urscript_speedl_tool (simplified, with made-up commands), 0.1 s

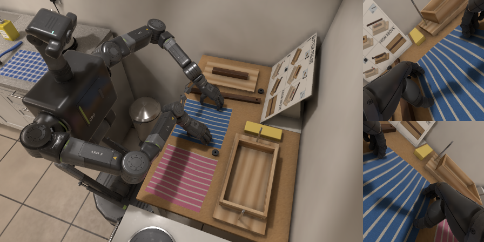R 15 1029 640, 0 100 0, 97 0 -26, 75, tips 15 2 124, 21 92 125, 4 92 125, -12 92 122, -27 92 108. L 84 1030 827, -1 100 0, -91 -1 42, 75, tips 15 -2 124, 21 -92 125, 4 -92 125, -12 -93 122, -28 -92 108. Base. Camera 1045, -5 81 58, 100 6 0

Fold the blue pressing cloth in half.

right: speedl(in_tool([0.002, -0.003, 0.010, 0.00, 0.00, 0.00]), a=5)
right: rq_move(59)
right: set_thumb([-0.001, 0.029, 0.002])
right: set_index([0.000, -0.030, 0.000])
right: set_middle([0.000, -0.026, 0.000])
right: set_ring([0.000, -0.024, 0.000])
right: set_little([-0.004, -0.035, 0.006])
left: speedl(in_tool([-0.001, 0.004, 0.008, 0.00, 0.00, 0.00]), a=5)
left: rq_move(60)
left: set_thumb([-0.001, -0.031, 0.000])
left: set_index([0.000, 0.019, 0.004])
left: set_middle([0.000, 0.030, -0.001])
left: set_ring([0.000, 0.021, 0.000])
left: set_little([0.002, 0.034, 0.006])
set_base([0.000, 0.000, 0.00])
